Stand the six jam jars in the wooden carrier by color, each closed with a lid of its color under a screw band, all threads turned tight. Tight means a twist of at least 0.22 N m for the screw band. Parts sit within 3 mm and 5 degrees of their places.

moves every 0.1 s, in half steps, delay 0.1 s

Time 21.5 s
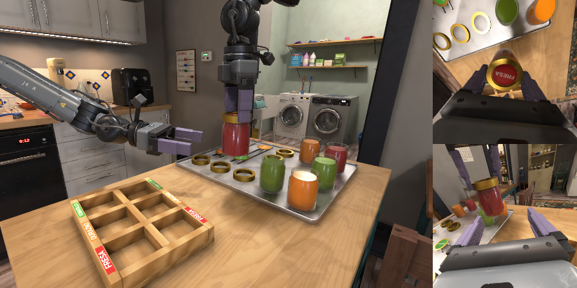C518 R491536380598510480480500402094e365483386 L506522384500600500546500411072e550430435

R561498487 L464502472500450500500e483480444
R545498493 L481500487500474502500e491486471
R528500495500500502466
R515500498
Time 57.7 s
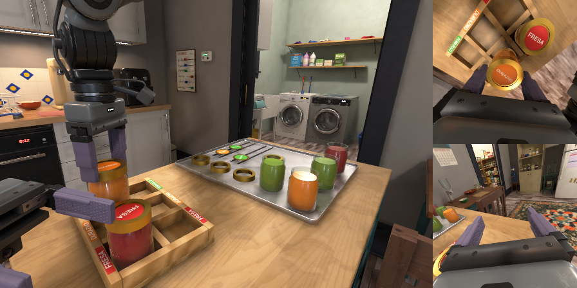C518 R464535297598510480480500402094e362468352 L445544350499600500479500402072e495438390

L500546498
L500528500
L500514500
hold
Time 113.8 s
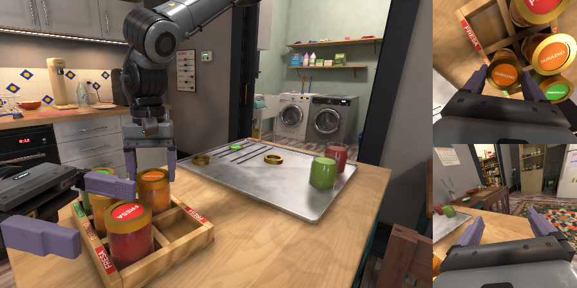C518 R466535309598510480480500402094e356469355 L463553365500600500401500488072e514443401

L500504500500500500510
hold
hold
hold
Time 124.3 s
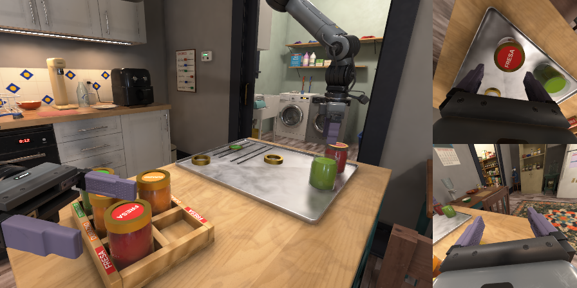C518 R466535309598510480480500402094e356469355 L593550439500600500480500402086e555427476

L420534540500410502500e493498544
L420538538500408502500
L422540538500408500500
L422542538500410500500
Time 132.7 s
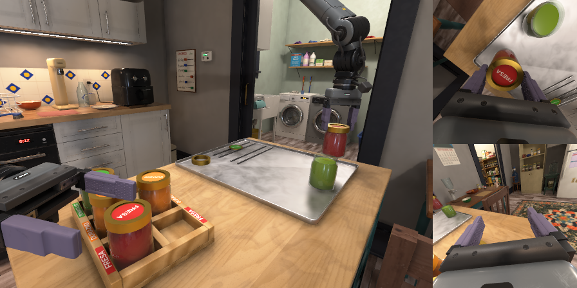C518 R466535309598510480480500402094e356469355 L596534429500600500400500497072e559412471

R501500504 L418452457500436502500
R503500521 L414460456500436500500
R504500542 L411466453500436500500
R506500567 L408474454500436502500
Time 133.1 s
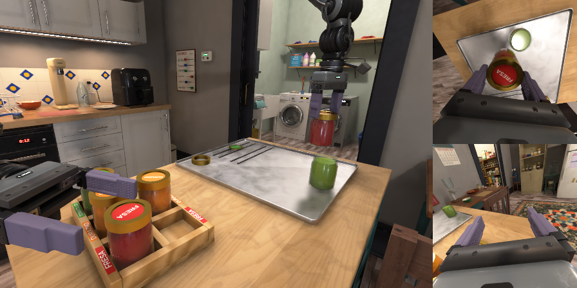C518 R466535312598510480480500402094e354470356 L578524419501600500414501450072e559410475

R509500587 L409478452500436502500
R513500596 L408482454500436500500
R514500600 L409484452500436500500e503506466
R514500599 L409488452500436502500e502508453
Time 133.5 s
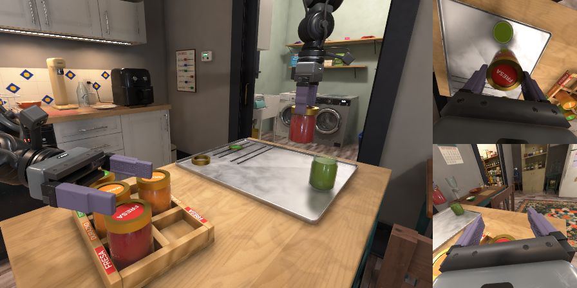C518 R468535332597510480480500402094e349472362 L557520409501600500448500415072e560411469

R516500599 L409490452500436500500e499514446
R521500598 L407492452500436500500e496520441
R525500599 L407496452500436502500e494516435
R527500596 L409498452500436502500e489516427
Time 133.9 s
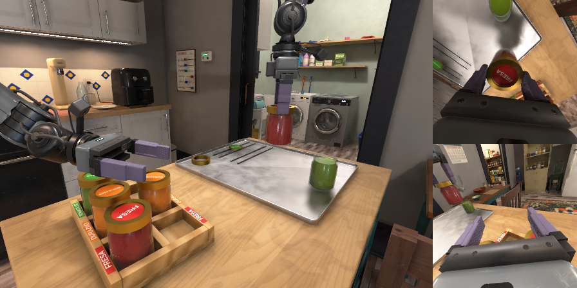C518 R472535354597510480480500402094e349476371 L536519398500600500494500400072e559415456

R534498595 L409498452500436500500e484522424
R542500589 L407502452500436500500e476532422
R555500578 L409504452500436502500e472532425
R574500552 L416508456500436502500e467532428
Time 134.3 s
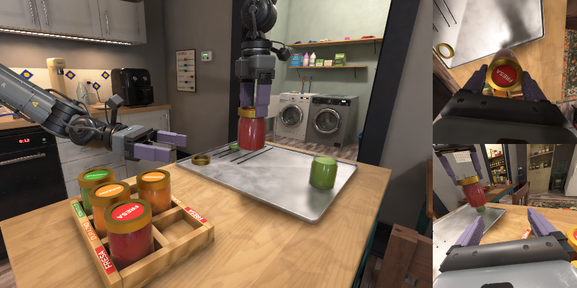C518 R480535374598510480480500402094e356480380 L516519387500600500542500409072e554421439

R587500524 L427510461500438500500e465532435
R583498498 L446512470500450500500e471528453
R570500491 L462512478500464500500e479520470
R552500488 L482508491500480500500e487512484
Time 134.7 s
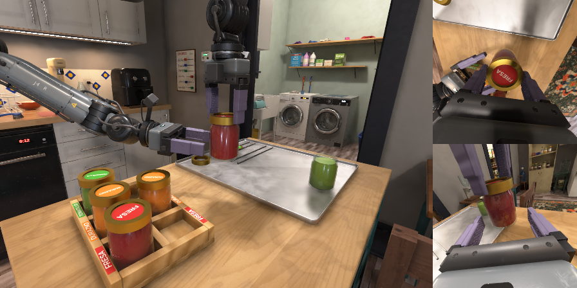C518 R498535379598510480480500402094e372482384 L501522379500600500575500434072e548428428

R533500494500500500466 Le499502498
R516500496
hold
hold
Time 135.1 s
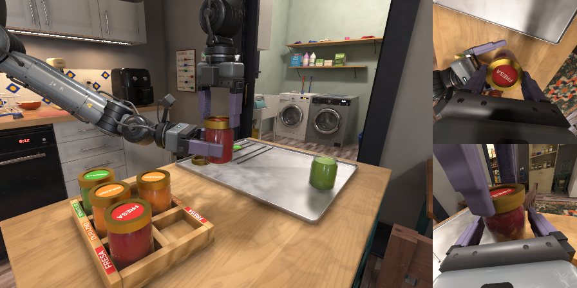C518 R504535378598510480480500402094e376482384 L500523378500600500579500439072e547428427

hold
hold
hold
hold
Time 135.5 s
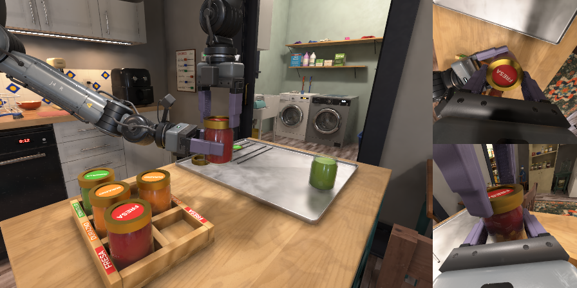C518 R504535377598510480480500402071e376482384 L500523379500600500579501439072e547428427

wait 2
L500498498498542500500
L500498498498586500500
L500498498498600500500e501480488
L500498498498602500500
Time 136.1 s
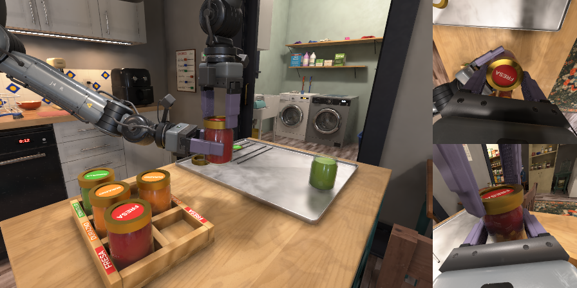C518 R504535377597510480480500402071e376482384 L500523379500600500547500412072e547426426

L500498498500602500500
L500498498500600500500
L500498498498602500500e499478487
L500498498498602501500
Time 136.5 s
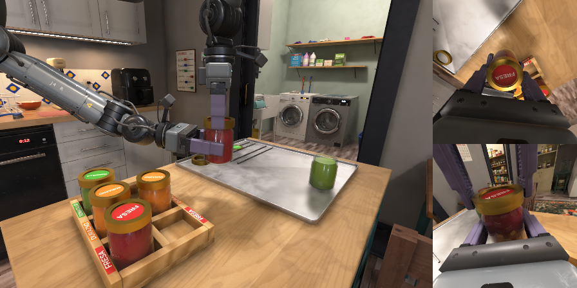C518 R504535377597510480480500402071e376482384 L500523379500600501471501404072e547422423

L500498498500600502500
L500498498498600500500e498476485
L499498498498602500500
L500498498500602500500
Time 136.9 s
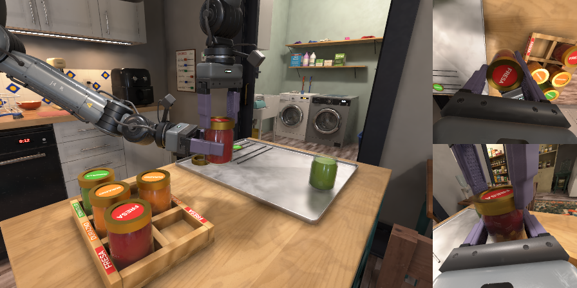C518 R504535377597510480480500402071e376482384 L500524378500600500412500453072e547417420

L500498498500602500500
L500498498500602502500
L500498498500602500500e496474484
L500498498498596500500
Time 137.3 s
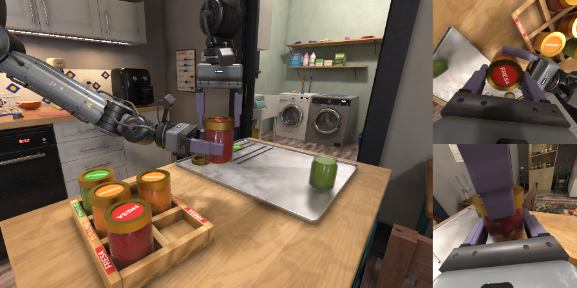C518 R504535377597510480480500402071e376482384 L500524378500600500404500529072e546412417

L500498498498572500500
L500498500500546500500
L500498500500532500500
L500498498500526500500
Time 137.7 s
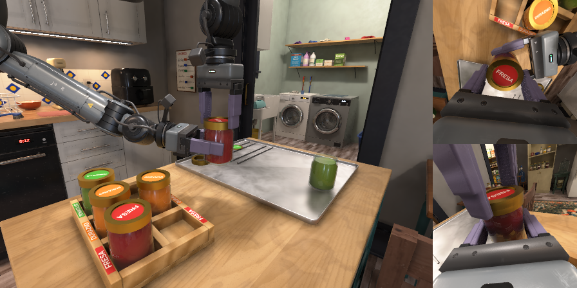C518 R504535377597510479479500402071e376482385 L500524378500600500428500570072e546410416

L500498498500518500500
R500500500500498500500 L500498500500498500500
hold
hold
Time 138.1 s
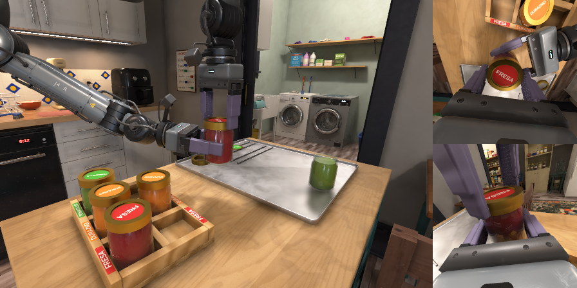C518 R504535378597510478477500403071e376482386 L500524379500600501431499572072e546410416

hold
hold
L500496500498510500500
R502500500500500500523 L500496500498520500500
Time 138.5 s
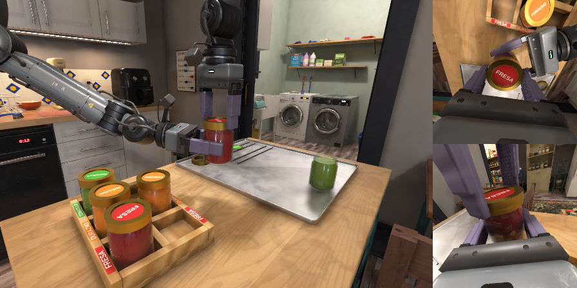C518 R504535377597510477477500403071e376483386 L499524378500600500431500573072e546410416

L501498502500520498500
hold
L500496498498510500500
L500496498
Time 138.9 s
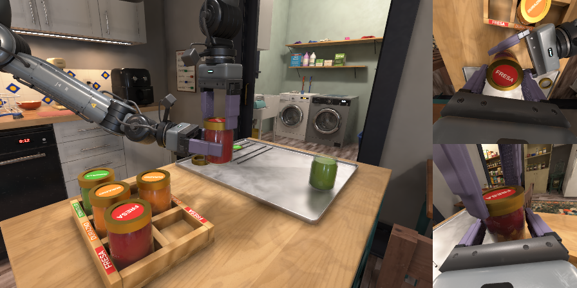C518 R504535377597510476476500403094e376483386 L499524378500600500439500579072e546409415

hold
R496500499500498500500 L500498500
R474500504500496500500 L500498500502498500500
R450500510500494500500 L499498498502494500500
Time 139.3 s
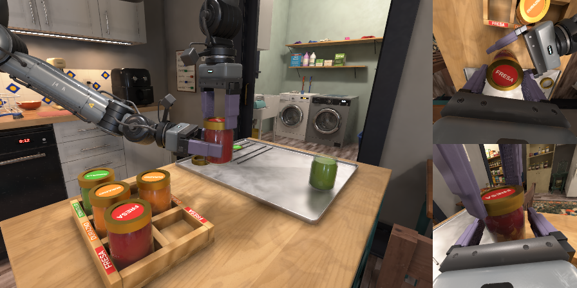C518 R503535377597510478478500402094e374482385 L500524378500600499439501579072e545410415

R426500516 L491498487500474500500
R410500521500498500500 L487498478498450500500
R403500523 L477498467500428500500
R402500521 L470498457500414500500
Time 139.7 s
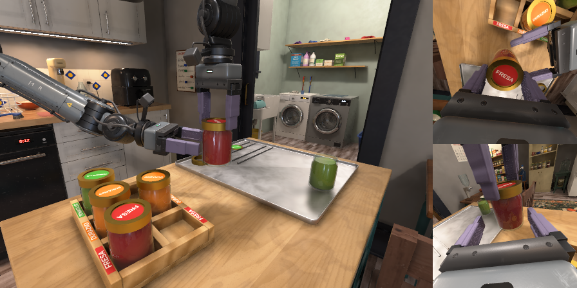C518 R486535381598510481481500402094e356481382 L498524375500600500419500559072e543413413

R402500519 L467498452500406500500
R404500519 L467498452498404500500e470524472
R413500519 L467498452498406500500e466524471
R421498517 L467498450500406500500e466526473
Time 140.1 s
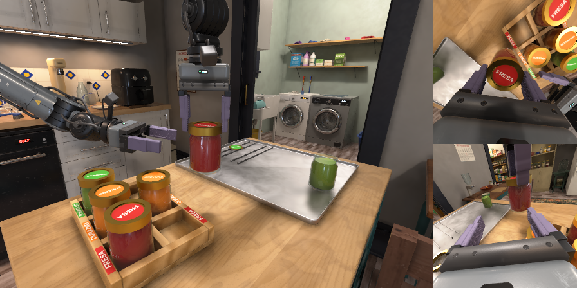C518 R464535386598510481481500402094e340477382 L490524365501600500400500491072e536419407

R439500513 L467498450500404502500e463530474
R459500508 L469498453498404500500e463528476
R481500503 L472498456498406500500e462528478
R494500500 L473498460500408500500e464526481
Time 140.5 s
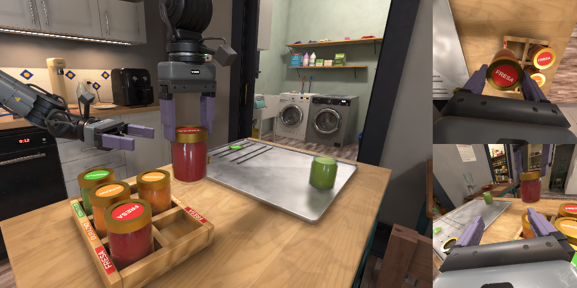C518 R452535388598510481481500402094e333474383 L483525354501600500432500426072e528426401

L479498468500424500500e471518484
L485496478500448500500
L494496490500472500500
hold
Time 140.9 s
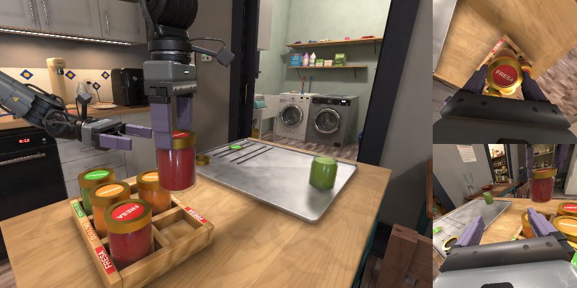C518 R451535388598510481481500402094e333474383 L479525348500600500476500403072e523429399

L500498500
hold
L500502498
L499520498
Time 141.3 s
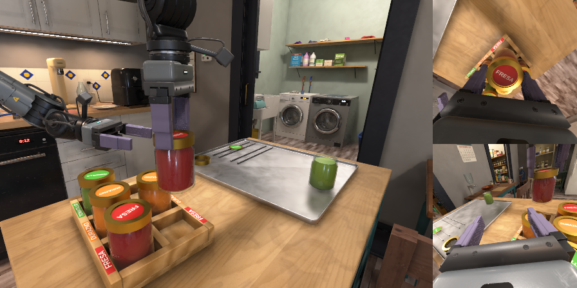C518 R451535388598510481481500402094e333474383 L479525348500600500478500402072e523429399

L496544499500500502500
L496572499
L500588500
L500582500
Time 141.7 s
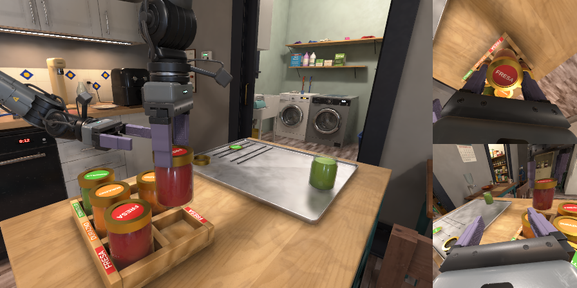C518 R451535388598510481481500402094e333474383 L478538347500600500478500402072e518437399

L500568500
L500546500
L500526500
L500510498
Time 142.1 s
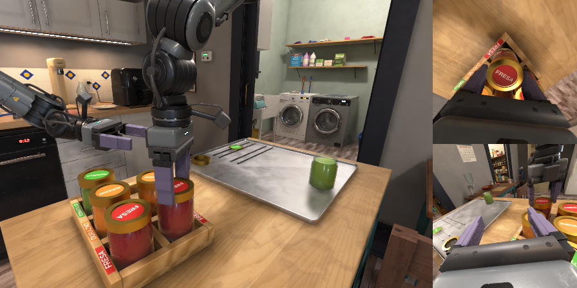C518 R451535388598510481481500402094e333474383 L478552348499600500478500402072e512443400

hold
hold
hold
hold
hold
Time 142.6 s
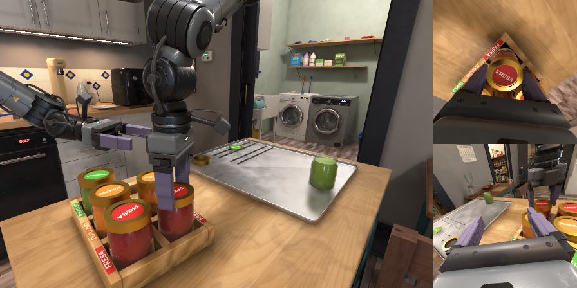C518 R451535388598510481481500402094e333474383 L478553347500600500478500402072e512443400

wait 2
L502500499
L502502500
L502502500
L500504500500500500510
hold
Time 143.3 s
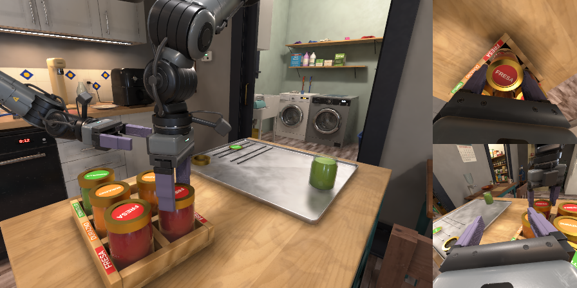C518 R451535388598510481481500402094e333474383 L478553347500600500478500402072e512443400

hold
hold
hold
hold
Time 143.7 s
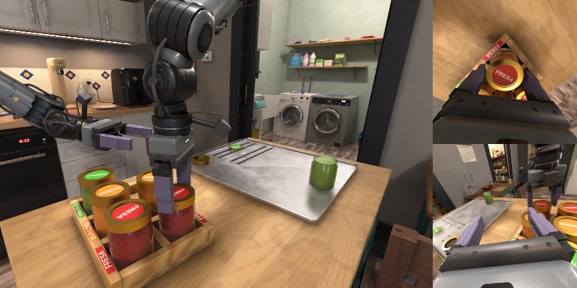C518 R451535388598510481481500402094e333474383 L478554347500600500478500402082e512443400

L502496500
L500482500
L500466500
L503458505
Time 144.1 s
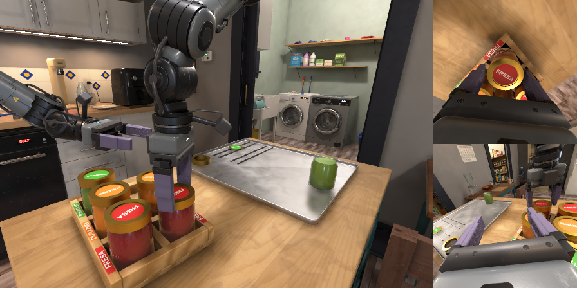C518 R451535388598510481481500402094e333474383 L478551348500600500478500402082e514442400

L506460516500502500494
L515474547500508500500e548480520
L524488576500516500500e562484538
L530502594502524500500
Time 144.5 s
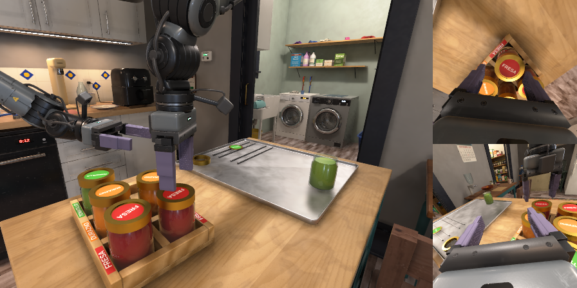C518 R451535388598510481481500402094e333474383 L481543355500600499474499404082e525438405

L531508599502530500500
L531512597500534500500
L531514597500534500500
L531516597500532500500
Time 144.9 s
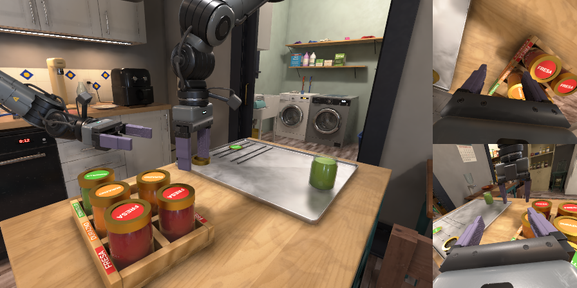C518 R451535388598510481481500402094e333474383 L488545376500600499452499413076e538436419

L529516596500532500500
L529516596502532500500
L531518597502532500500e537486557
L531518597500532500500
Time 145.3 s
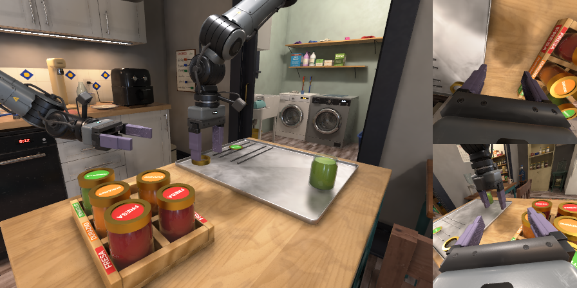C518 R451535388598510481481500402094e333474383 L494549398500600500431500427076e547434432

L529518596500532500500
L530518594500532500500e526498585
L530520594500532500500e524502603
L531520597500532500500e517498603
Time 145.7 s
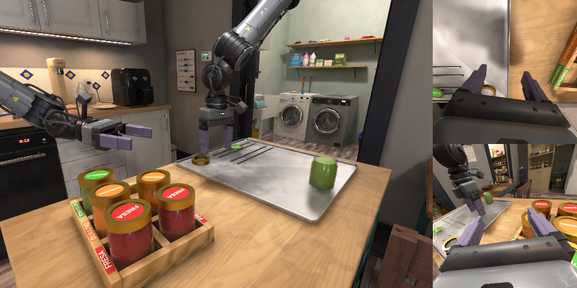C518 R451535388598510481481500402094e333474383 L501553420500600500415500447076e552433451

L531520597500534500500e512494600
L532520595500534500500e506490598
L530520594500534500500e500488589
L530522594500534500500e498484580
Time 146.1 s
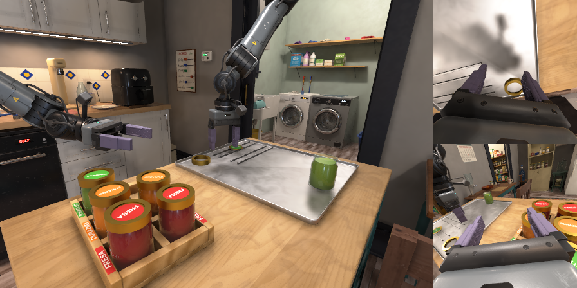C518 R451535388598510481481500402094e333474383 L507558441500600500405500470076e554432472

L530522594500532500500e496482573
L531520597498532500500e491484570
L531520597498534500500e492484556
L532522595500534500500e491488545
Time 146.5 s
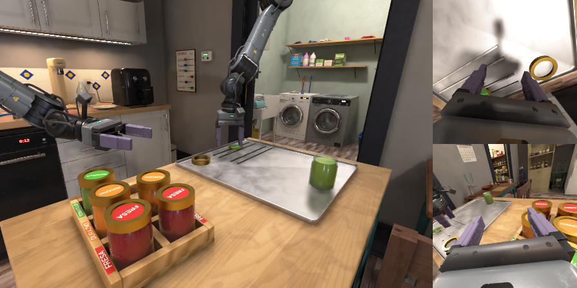C518 R451535388598510481481500402094e333474383 L514562463500600500400500494076e552428486

L528522592500532502500e490492539
L527520587500532500500e491496529
L526518579500532500500e489500528
L520514561500526500500
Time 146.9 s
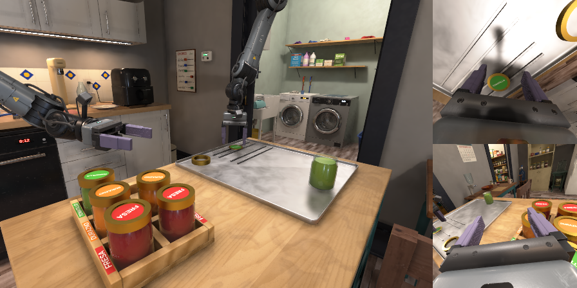C518 R451535388598510481481500402094e333474383 L521567483500600500402500520076e550427494

L512510542500518500500
L505504520500510500500
hold
L500500500
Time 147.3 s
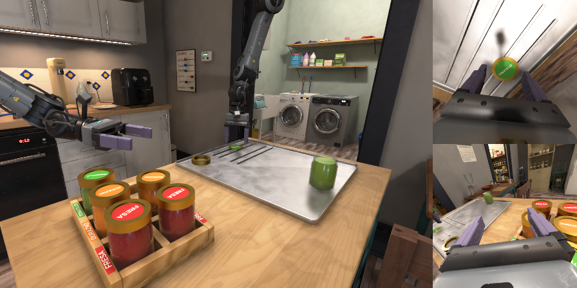C518 R451535388598510481481500402094e333474383 L523569491500600500405500531076e549427495

hold
L500502500
L500516502
L500530502
L498530500
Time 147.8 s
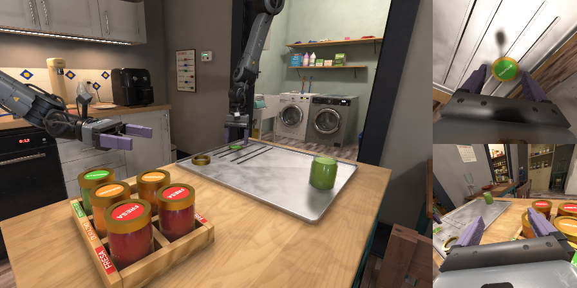C518 R451535388598510481481500402094e333474383 L523572491500600500405500531076e548430494

L500520500500500500479
hold
L500502500
hold
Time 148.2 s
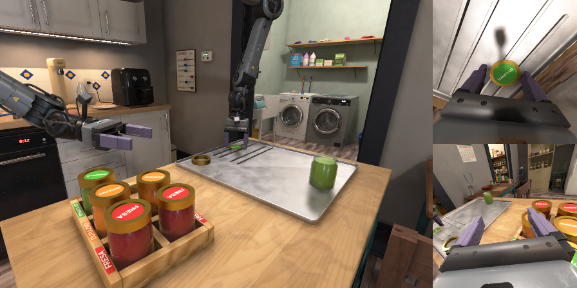C518 R451535388598510481481500402094e333474383 L523575491500600500405500531076e548433493

hold
hold
L500496500
L503482495
